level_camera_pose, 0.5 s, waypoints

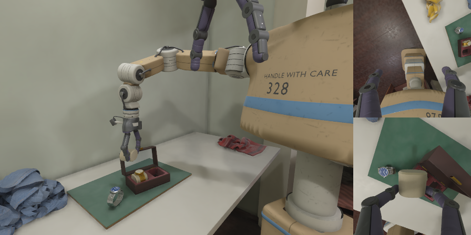R -173 268 690, -2 100 1, 27 0 96, 51, tips 0 -34 146, 0 34 146. L 67 -38 296, 0 100 0, -43 0 91, 126, tips 0 75 146, 0 -74 147. Base. Camera 428, 0 18 98, 100 0 0
R457567422498600501527500596051t500500500i500500500 L517490324500600500457500591126t500500500i500500500 B500500500

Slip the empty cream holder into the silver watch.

R463583395498600500527500596036t500518496i500474493
